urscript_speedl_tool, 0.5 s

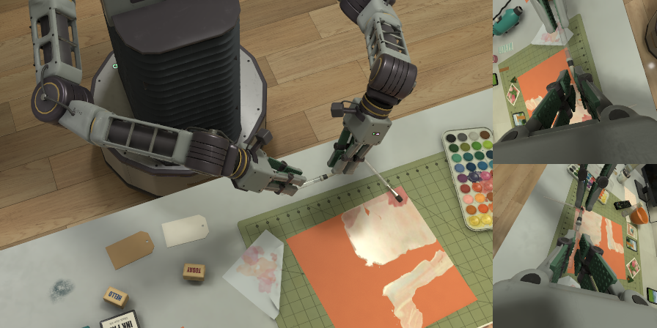R 92 1386 708, 74 67 9, 34 -26 -90, 11. L 203 1387 750, -35 85 -38, -34 26 90, 10. Camera 1551, 0 88 48, 100 0 0

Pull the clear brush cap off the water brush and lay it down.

speedl(in_tool([0.000, 0.000, 0.000, 0.00, 0.00, 0.00]), a=5) # right
rq_move(255) # right
speedl(in_tool([-0.055, 0.001, -0.031, 0.00, 0.00, 0.00]), a=5) # left
rq_move(255) # left
